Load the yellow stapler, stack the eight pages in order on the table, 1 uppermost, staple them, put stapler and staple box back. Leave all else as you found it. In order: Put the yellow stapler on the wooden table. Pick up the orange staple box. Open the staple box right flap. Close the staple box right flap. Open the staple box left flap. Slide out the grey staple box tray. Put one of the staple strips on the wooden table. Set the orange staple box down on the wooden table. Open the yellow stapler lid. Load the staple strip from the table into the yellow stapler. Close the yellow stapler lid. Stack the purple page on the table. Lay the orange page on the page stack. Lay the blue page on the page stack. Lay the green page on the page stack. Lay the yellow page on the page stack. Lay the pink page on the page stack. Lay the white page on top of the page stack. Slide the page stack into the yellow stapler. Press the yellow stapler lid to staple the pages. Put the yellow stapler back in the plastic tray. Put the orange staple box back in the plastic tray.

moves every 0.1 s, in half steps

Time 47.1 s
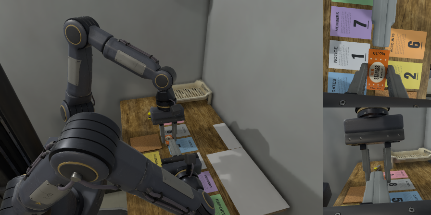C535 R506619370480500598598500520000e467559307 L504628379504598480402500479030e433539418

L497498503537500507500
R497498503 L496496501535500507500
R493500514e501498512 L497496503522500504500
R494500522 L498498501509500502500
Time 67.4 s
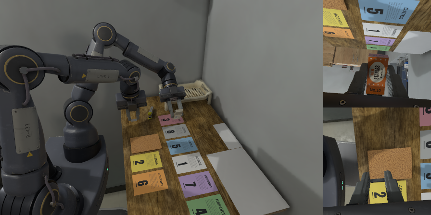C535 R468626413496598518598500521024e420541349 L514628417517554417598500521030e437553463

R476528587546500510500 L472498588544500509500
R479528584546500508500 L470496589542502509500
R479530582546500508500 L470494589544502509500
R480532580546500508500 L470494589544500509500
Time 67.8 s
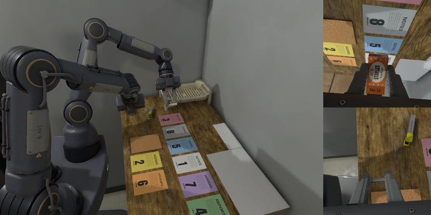C535 R462634434489584552598500520024e429543350 L508628440512581442598500521030e430548459

R484534577544500509500e585530508 L471494591544500509500
R486544576537500507500e593544520 L471494591544502509500
R487556580530500504500 L469492591544502509500
R489566580526500503500 L469492591544500509500
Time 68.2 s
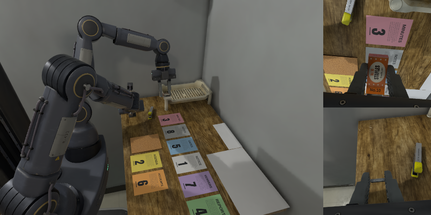C535 R459644451485567573598500520024e448552354 L501627460506596471598500520030e426545456

R491570575526500503500 L470492589544500509500
R495556557522500504500 L478492570535500507500
R498542540518500504500e594606495 L483492552526500505500
R498526523 L488494526
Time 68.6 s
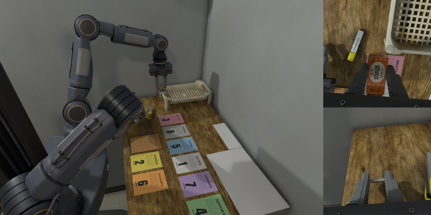C535 R458657465483554582598500520024e472575356 L497625477501600497598500521030e424544455

R498518509 L493496506504502501500
R498516501502500499500 L496498499
R498516499 L497498497500500500500
R498510499
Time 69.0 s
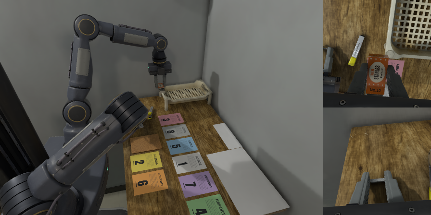C535 R458660466483553583598500520024e474579358 L496625478500600499598500520030e424544455

hold
hold
R497504497500500500510
R496506495
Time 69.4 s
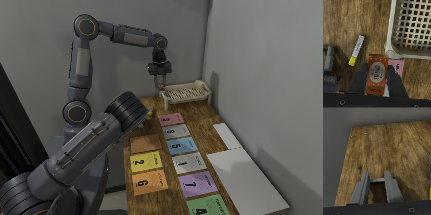C535 R458661466483553583598500520024e474579358 L496625478500600499598500520030e424544455

hold
hold
hold
hold
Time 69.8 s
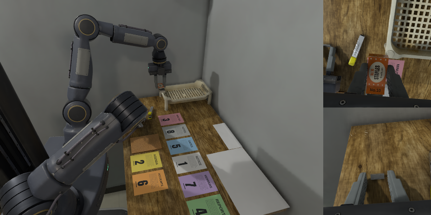C535 R458662466483553583598500520034e473579359 L496625478500600499598500520030e424544455

hold
R497498497
R499490490
R501480481
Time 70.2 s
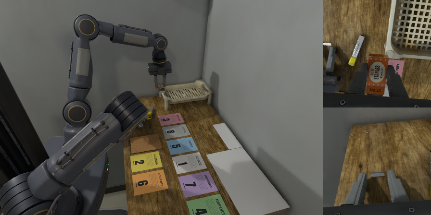C535 R458661465483553583598500520034e474578358 L496625478500600499598500520030e424544455

R502476477 L499498496
R500478477
R500486485
hold
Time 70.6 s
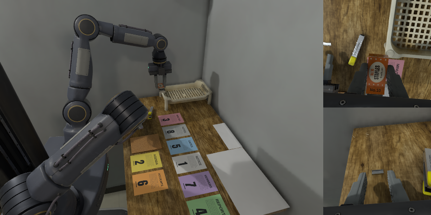C535 R459657461483553583598500520034e474575353 L496625478500600499598500520030e424544455

hold
hold
R503474487506500500497
R512446474515500502500
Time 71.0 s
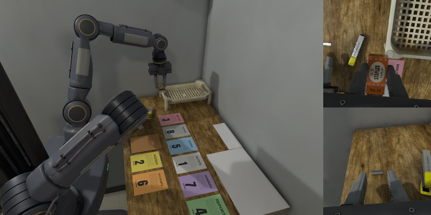C535 R459655461483551584598500520034e474574352 L496625478500600499598500520030e424544455

R523424463526500505500
R535416460531500506500
R556424470533498506497
R576436483533498506500
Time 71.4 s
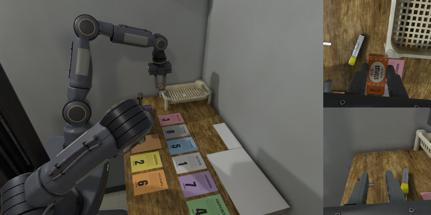C535 R470637453481529594598499520028e478571337 L496625478500600499598500520030e424544455

R592452494529500507497
R594462502526500505500
R597466505526500505497
R592468504524500506500 L498498499
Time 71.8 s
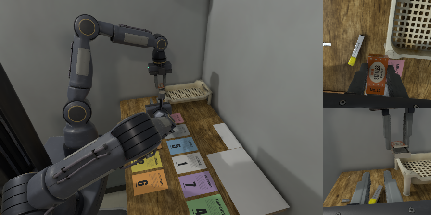C535 R488630454480512597598500520022e483579334 L496625478500600499598500520030e424544455

R573474511520500505497
R546482523515500502500
R517488533508500500497
R499494534
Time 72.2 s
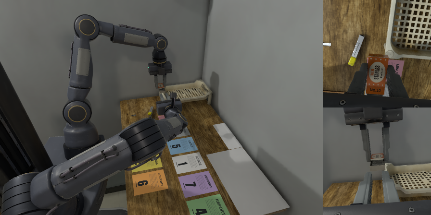C535 R500626460479500598598500521016e486586339 L496625478500600499598500520030e424544455

R494496522500502500497
hold
R499498498500500500497
hold
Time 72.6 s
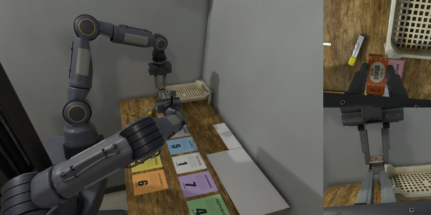C535 R499625462479501598598500521010e485587341 L496625478500600499598500520030e424544455

R497498497500500500497
hold
R498498499502500499497
R497500503
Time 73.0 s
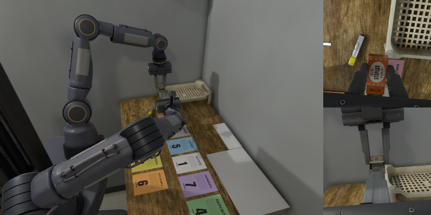C535 R499626462479500598598500521000e485587341 L496625478500600499598500520030e424544455

R496500507500500500500
R496498507
R496498507
R496498507
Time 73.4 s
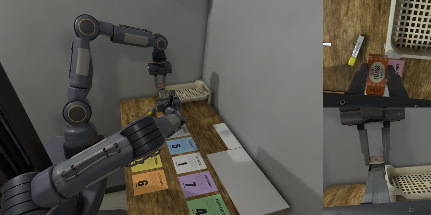C535 R499626464479500598598500521000e485587343 L496625478500600499598500520030e424544455

R494498510
R496498509
R496498509
R496498507
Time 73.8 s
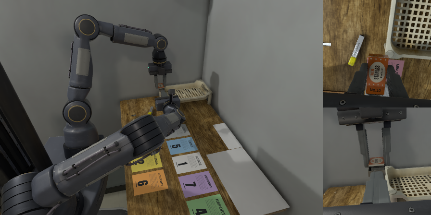C535 R498626466479500598598500521000e485588345 L496625478500600499598500520030e424544455

R496498507
R496498507
R494498510
R494498508
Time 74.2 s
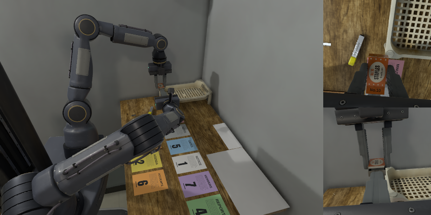C535 R498626469479500598598500521000e485589346 L496625478500600499598500520030e424544455

R496498507
R496498507
R496498507498500499500
R495498505
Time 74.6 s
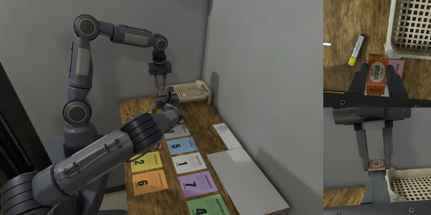C535 R497626471479501598598500521000e484589348 L496625478500600499598500520030e424544455

R497498503
hold
hold
R501498481
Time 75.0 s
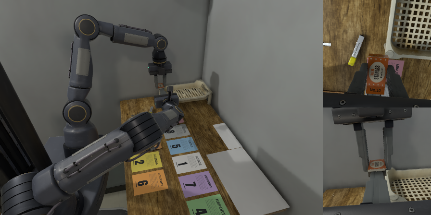C535 R497626471479502598598500521000e484589349 L496625478500600499598500520030e424544455

R505494465
R503480472
R499468490
R498462499
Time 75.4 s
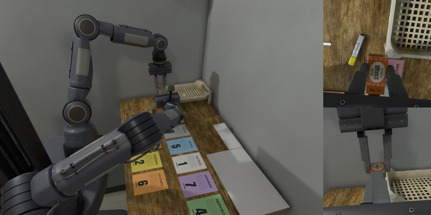C535 R498621467479501598598500521000e484586345 L496625478500600499598500520030e424544455

R498462501
R496478509
R494492516
R493506512
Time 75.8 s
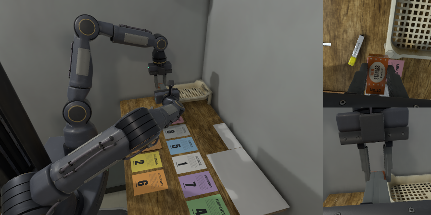C535 R498618470479502598598500521000e482583346 L496625478500600499598500520030e424544455

R496510501
R499510496
R499508496
R498508499
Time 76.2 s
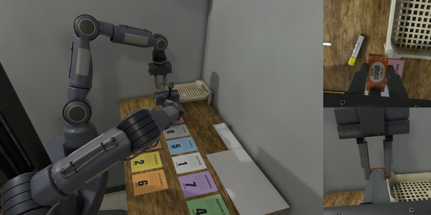C535 R498620470479501598598500521000e483585347 L496625478500600499598500520030e424544455

R498510499
R496510501
R496506501e498504509
R497504503e497502511
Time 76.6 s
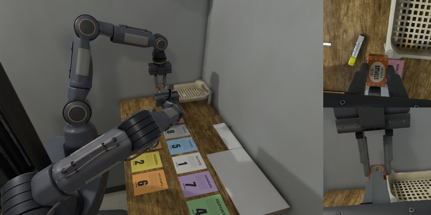C535 R497623470479501598598500521000e483586347 L496625478500600499598500520030e424544455

R497500505
R497500505
R497500503
R496498501
R498500499
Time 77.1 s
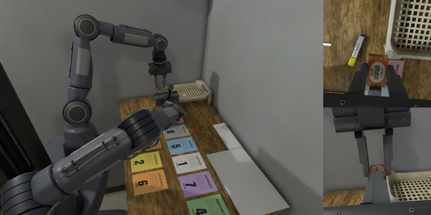C535 R497623471479501598598500521000e483587349 L496625478500600499598500521030e424544455

R499508488 L499498496500500500500
R502520477
R504524470 L497496497
R503524472
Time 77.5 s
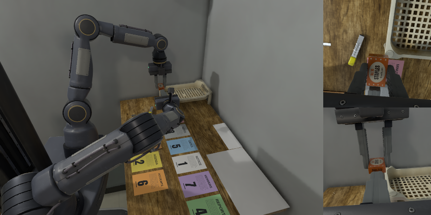C535 R498627468479501598598500521000e484588346 L496625478500600499598500521030e424544455

R499514482
hold
hold
R497486503
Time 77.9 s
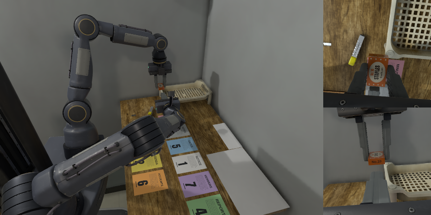C535 R498629466479501598598500521000e485589345 L496625478500600499598500521030e424544455

R496474509
R497468511
R497470511500502500500
R496482507
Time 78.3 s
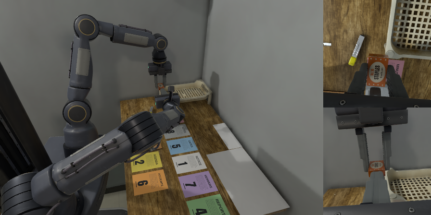C535 R498623468480502598598500520000e483586346 L496625478500600499598500521030e424544455

R495492505
R496498507
R496498507
R495500505
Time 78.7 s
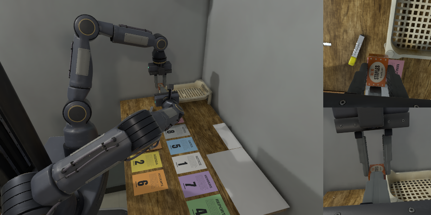C535 R498622470480502598598500520000e483586347 L496625478500600499598500521030e424544455

R495500505
hold
R498498501
R498498501
R497498503
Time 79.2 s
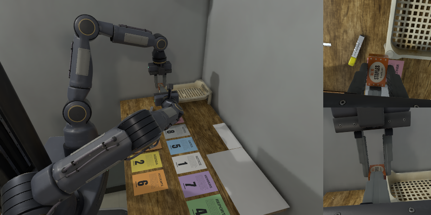C535 R497623471480501598598500520000e483587348 L496625478500600500598500521030e424544455

hold
R498500499
R499510488
R502520477
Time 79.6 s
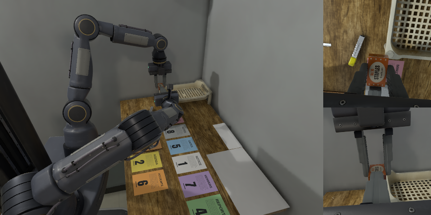C535 R497624471480502598598500520000e483587348 L496625478500600499598500521030e424544455

R504524470
R503522472
R501514481
hold
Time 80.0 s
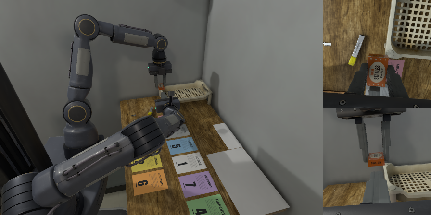C535 R498628466480501598598500520000e485589344 L496625478500600499598500521030e424544455

hold
hold
R497486503
R496474509
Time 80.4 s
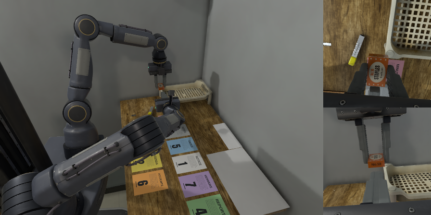C535 R498627466480501598598500520000e485588345 L496625478500600499598500521030e424544455

R495470512
R494472510
R496480507
R496492507
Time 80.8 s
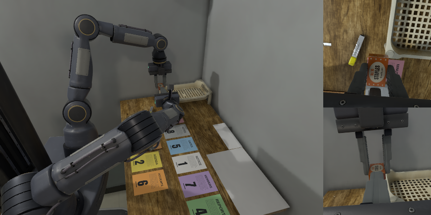C535 R498622469480502598598500520000e483586346 L496625478500600499598500521030e424544455

R496498507
R496498507
R495498505
R495500505
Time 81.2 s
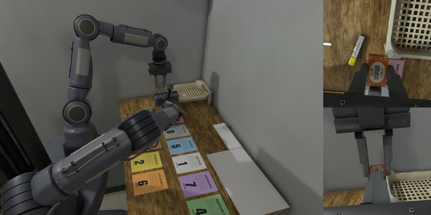C535 R497622471480502598598500520000e483586348 L496625478500600499598500521030e424544455

R497500503
R499500502
R497498503
hold
R496498501 L498498494
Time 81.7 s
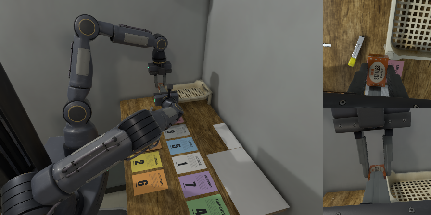C535 R497623472480501598598500520000e483587348 L496625478500600500598500521030e424544455

R498500501
R499510490
R502522477
R504526470
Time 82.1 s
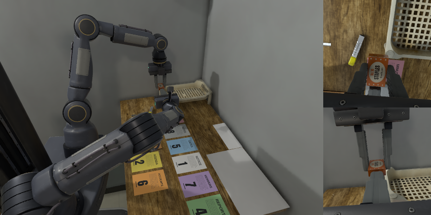C535 R498626469480501598598500520000e484588347 L496625478500600499598500521030e424544455

R502522470
R501512481
R500502492
hold
hold
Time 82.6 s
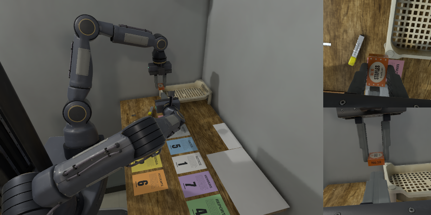C535 R499628466480501598598500520000e485589344 L496625478500600499598500521030e424544455

R497500480503498472533 L517502495500482500500
R496500462503496443500 L539506491500464500500
R496500445503494420500e494464462 L558510486500450500500
R494502439503492406500 L568512484502440499500
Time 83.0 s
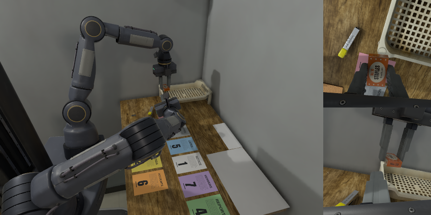C535 R498629459479507598591465522003e485585339 L504626477500600499591501543030e431546456

R495500435503492398500 L572518484502434499500
R497500436504490399500 L570522483500436500500
R495500437504484401500 L565530480499436498500
R493502436504480399500 L559542482501434498500
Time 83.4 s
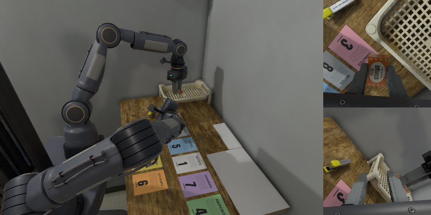C535 R498629445481519596540412525033e483578326 L519632473500600499560501580030e446552454

R494500433503476398500 L556552478501432498500
R494500433502476400500 L550560478500434500500
R497502435500476402500 L546568479500434500500
R495502435500472402500 L544572478499436498500
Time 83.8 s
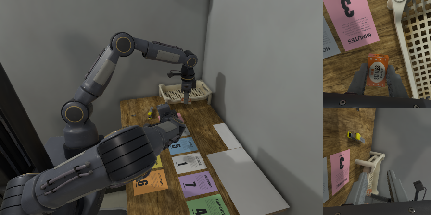C535 R497630431484531594464410523033e480572314 L531645469500600500514500599030e459560451

R495502435501466404500e478476456 L536566480499442498500
R495500435500462407500 L525554485502454499500
R495500435500460407500 L514542490502472499500
R495502437498462409500 L507532494
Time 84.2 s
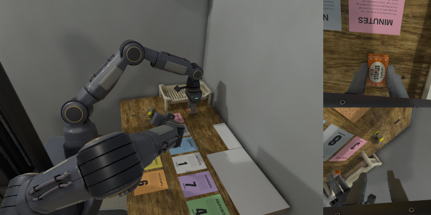C535 R497630417485542590410457505033e475567304 L538658466500600500480500598030e468567448

R496502447498468424500 L501526498
R497500459499474442500 L498524499
R498500478499486467500 L498516499
R498498494
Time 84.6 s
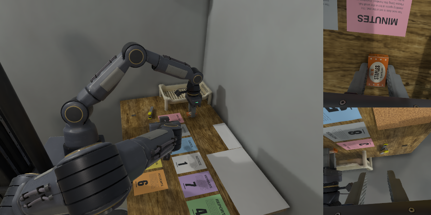C535 R497631409488548587401498487033e471565297 L538663466500600500479500598031e469569448

hold
hold
hold
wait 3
R500500500
